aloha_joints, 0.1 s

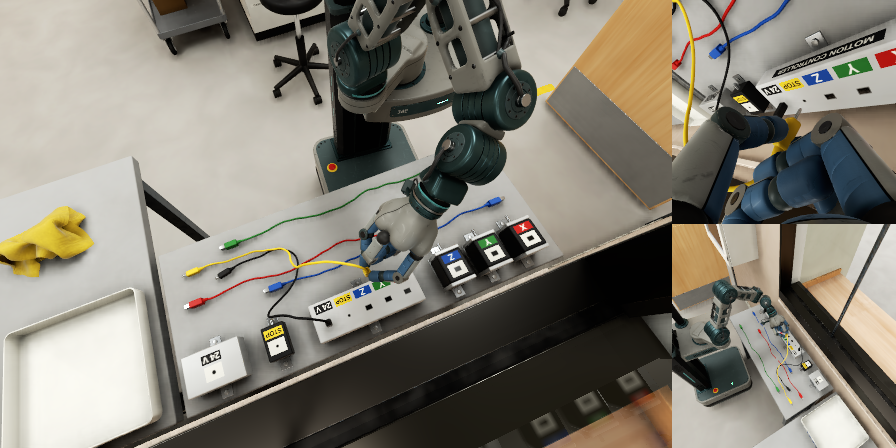R joints 51 -68 20 117 47 29 -28, 559 -235 146, 25 -59 -77, 95 31 7, 7, tips 0 -8 156, -17 0 122, 0 18 157, 23 0 94. Torso joints 517. Base. Camera 692 -316 717, -38 7 -92, 27 96 -4
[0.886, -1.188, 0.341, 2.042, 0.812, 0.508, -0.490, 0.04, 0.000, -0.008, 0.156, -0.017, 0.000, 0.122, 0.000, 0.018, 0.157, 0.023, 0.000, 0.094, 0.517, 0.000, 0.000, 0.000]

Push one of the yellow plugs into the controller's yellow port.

[0.870, -1.097, 0.482, 1.945, 0.831, 0.403, -0.544, 0.00, 0.000, 0.008, 0.146, -0.025, 0.000, 0.108, 0.000, -0.005, 0.144, 0.023, 0.000, 0.098, 0.517, 0.000, 0.000, 0.000]
